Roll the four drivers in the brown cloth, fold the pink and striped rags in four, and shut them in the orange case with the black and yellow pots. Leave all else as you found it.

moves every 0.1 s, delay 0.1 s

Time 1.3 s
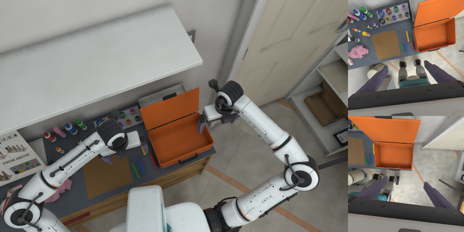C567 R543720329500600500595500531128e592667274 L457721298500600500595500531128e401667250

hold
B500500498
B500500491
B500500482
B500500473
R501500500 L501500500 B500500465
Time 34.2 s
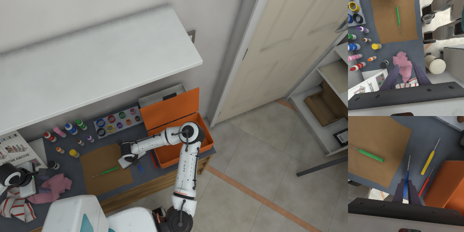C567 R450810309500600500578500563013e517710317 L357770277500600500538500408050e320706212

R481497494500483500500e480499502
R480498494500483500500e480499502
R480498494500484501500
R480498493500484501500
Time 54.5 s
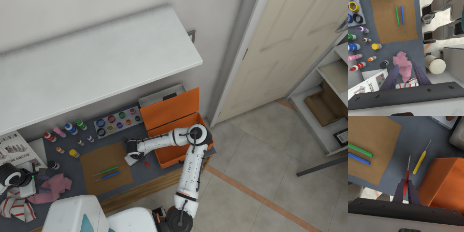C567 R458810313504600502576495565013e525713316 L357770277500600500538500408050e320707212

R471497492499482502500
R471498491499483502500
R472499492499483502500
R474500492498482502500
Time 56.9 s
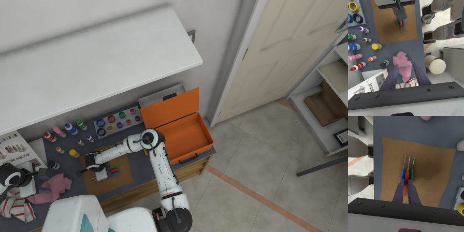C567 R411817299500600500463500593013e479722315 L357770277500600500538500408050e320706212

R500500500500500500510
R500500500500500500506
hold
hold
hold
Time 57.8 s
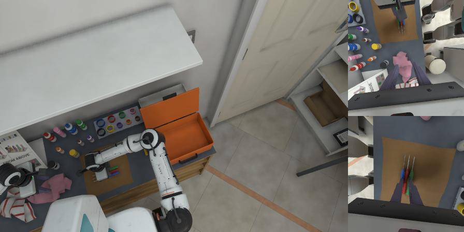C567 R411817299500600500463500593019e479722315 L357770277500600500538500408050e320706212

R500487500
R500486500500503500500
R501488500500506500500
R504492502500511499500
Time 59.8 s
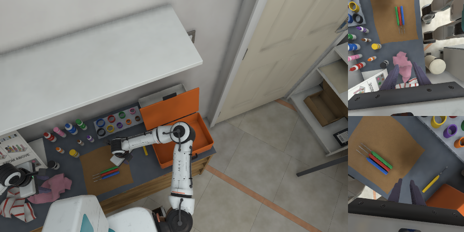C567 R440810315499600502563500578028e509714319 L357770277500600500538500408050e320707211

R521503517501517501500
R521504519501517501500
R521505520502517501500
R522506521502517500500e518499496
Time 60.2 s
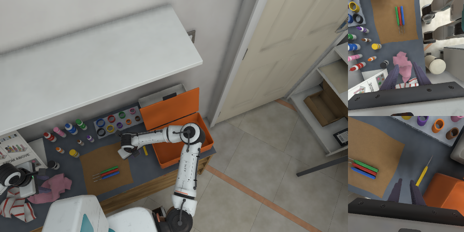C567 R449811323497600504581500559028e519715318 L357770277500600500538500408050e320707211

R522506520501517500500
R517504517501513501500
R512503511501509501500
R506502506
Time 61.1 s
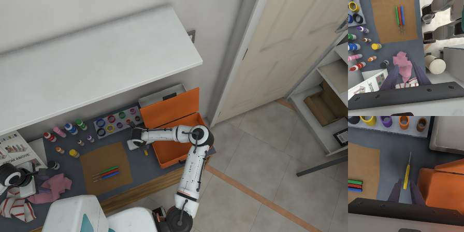C567 R458814332497600506592500538028e528716316 L357770277500600500538500408050e320707212

R498509506499501499500
R498511506499501499500
R499512504499501500500
R500511502
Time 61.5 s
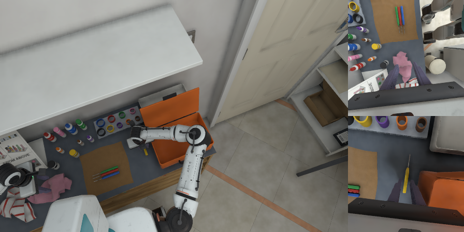C567 R457818335498600505593500536028e525718316 L357770277500600500538500408050e320707212

R500508501
R500506500
hold
hold
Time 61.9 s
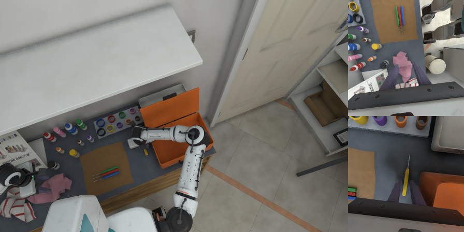C567 R457821335498600505593500536028e524720317 L357770277500600500538500408050e320707212

hold
R500500500500500500496
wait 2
R500500500500500500496
hold
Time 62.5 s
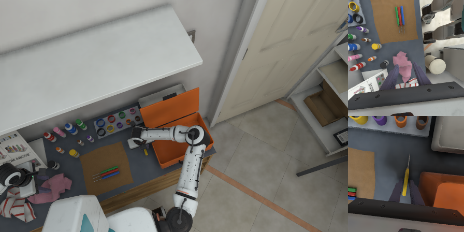C567 R457821335498600505593500536024e524720317 L357770277500600500538500408050e320707212

R500500500500500500496
hold
R500500500500500500496
hold
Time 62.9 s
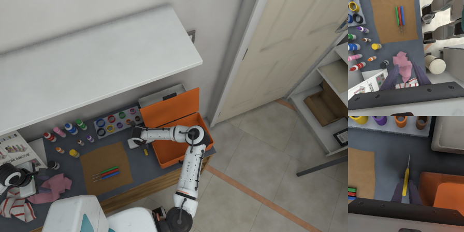C567 R457821335498600505593500536017e524720317 L357770277500600500538500408050e320707212

R500500500500500500496
hold
R500500500500500500496
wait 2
R500494500
R499489499
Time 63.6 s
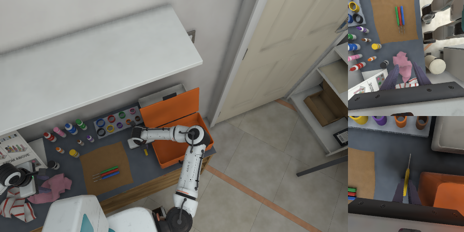C567 R457821335498600505593500536013e524720317 L357770277500600500538500408050e320707212

R498484498e501488499
R498483498
R497485497500498500500
R496489495500495500500
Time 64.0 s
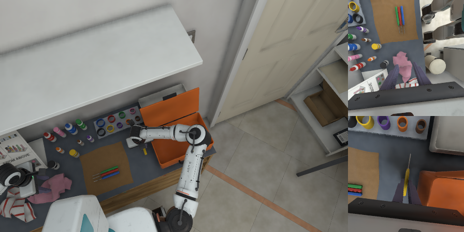C567 R456814334498600505593500536013e525716316 L357770277500600500538500408050e320707212

R493492493500490499500
R489494491500486500500
R485496488500483500500
R481496485500482500500
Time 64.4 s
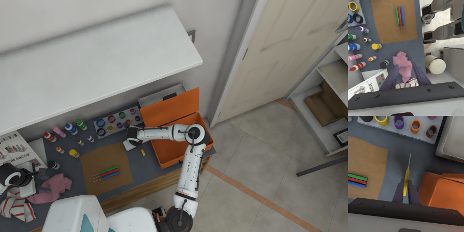C567 R453811331497600505586500551013e524715316 L357770277500600500538500408050e320707212

R479497483499483500500
R477498482499483500500
R476498482500483500500e478496503
R475498482500483500500
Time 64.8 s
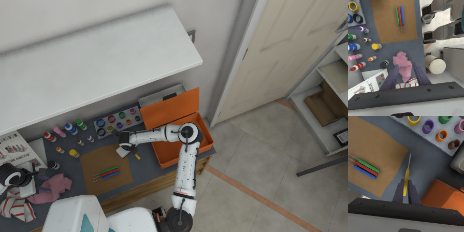C567 R444810323497600503569500572013e517715318 L357770277500600500538500408050e320707212

R476498483500483500500
R478499484500483501500
R480500486500482501500
R480500487500482500500
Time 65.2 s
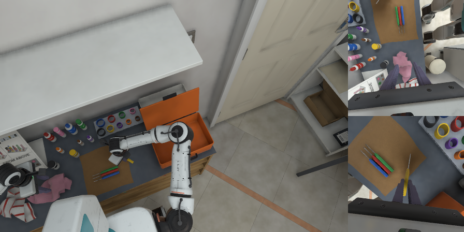C567 R434809316495600503548500588013e508714319 L357770277500600500538500408050e320707212

R480500487500483500500
R480500487500483500500
R480501487500483501500
R480502488500483501500e479500498
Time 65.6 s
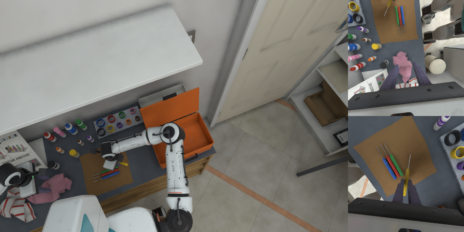C567 R425809310495600501523500597013e499716319 L357770277500600500538500408050e320707212

R480502488500483500500e480501498
R481501489500483500500e481503498
R483502490500483500500e482503497
R485503491500483501500
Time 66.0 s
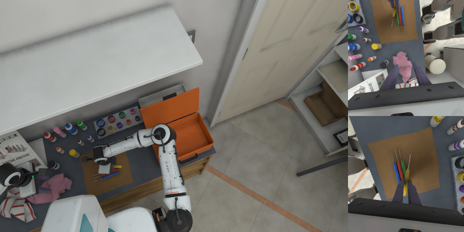C567 R417810305495600500497500600013e491717318 L357770277500600500538500408050e320706212

R487503492500483500500
R490503494500483500500
R494504495500485500500
R497505498500487501500
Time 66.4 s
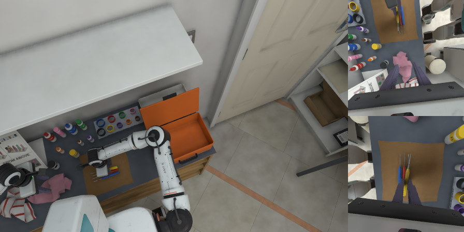C567 R412812301495600499472500596013e485719316 L357770277500600500538500408050e320707212

R499508500
R500512500500498500500
R500511500
R500508500
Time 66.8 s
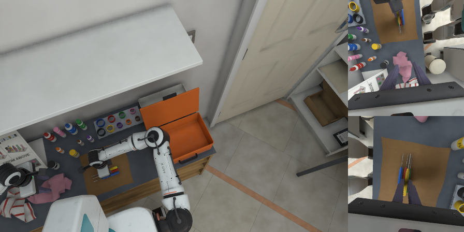C567 R411816301495600498463500593013e484721316 L357770277500600500538500408050e320707212

R500504500
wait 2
R500500500500500500510
R500500500500500500507
hold
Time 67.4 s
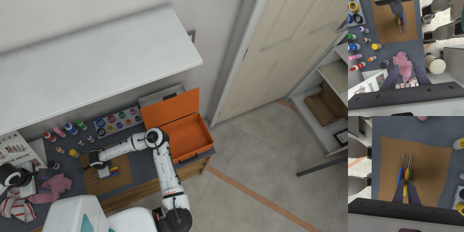C567 R411817301495600498463500593013e483723316 L357770277500600500538500408050e320707212

hold
hold
hold
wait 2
R500496500 L504507499
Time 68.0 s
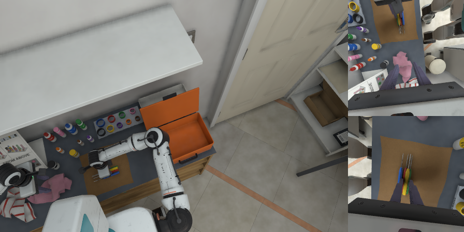C567 R411817301495600498463500593020e483723316 L357770277500600500538500408050e320707212

R500491500 L509515498500500500497
R500488500 L515523497500501500500
R501488500500500500506 L519528497
R504491498500500499500e501491500 L522531498
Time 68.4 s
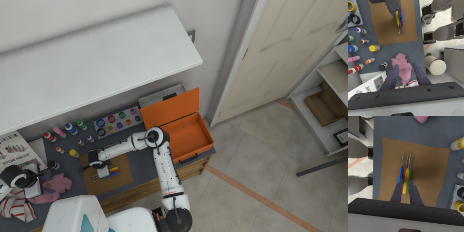C567 R411814301495600498463500593020e484721316 L361776276500600500538500407050e320708213

R509495496500500498512 L523532498
R519499491501500498500 L525533499500500500496
R528500487501500498518 L526534500500500500494
R531499485501500498500 L527533500e508510523
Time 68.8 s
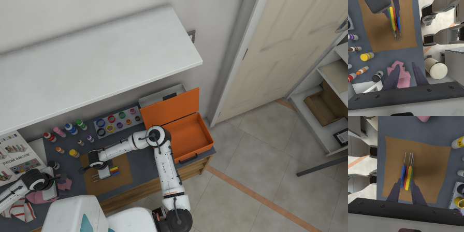C567 R416811299497600499463500593032e486718317 L370790275500600499538499407043e321712220

R528499485500500497500 L527531499e509509523
R522501487 L527528499e510510523
R515503490500500499500 L528525499
R511506491 L529523499
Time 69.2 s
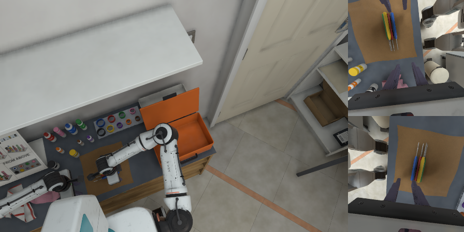C567 R427811293500600500463500593039e493715318 L382804275500600499537499407041e325717231

R509508493 L528521498
R507510494 L523520498
R504511495 L516518499
R502512497 L508515500
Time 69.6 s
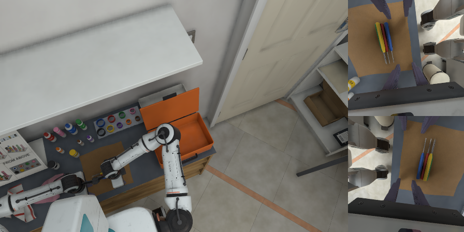C567 R432814290500600500463500593039e495717318 L394814275500600499537499407041e331723241

R501512499e497503500 L503513500
R500509501e495502499 L500510500
R499506501 L500506499
R500503500 L500503500
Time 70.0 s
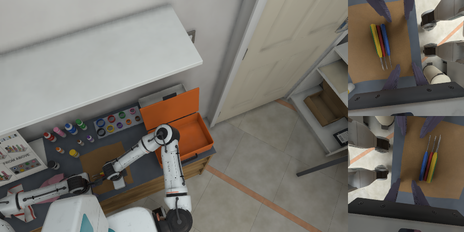C567 R432819289500600500463500593039e493719318 L396819275500600499537499407041e333727244

hold
hold
hold
R500501500 L499500500
R500502500 L499501501
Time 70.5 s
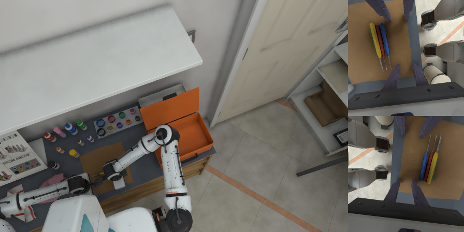C567 R432820289500600500463500593039e493719318 L396820275500600499537499407041e333727244

R500503500 L499502501
R500502501 L500503501
R500502501 L500502501
R500502500 L500502501
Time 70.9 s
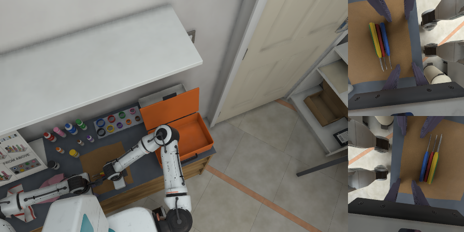C567 R432821290500600500463500593039e493720318 L396821275500600499537499407041e333728244

hold
hold
R500501500
R500502500 L500502500
hold
R500503500 L500503500
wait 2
R500502500500500500496 L500502500500500499494
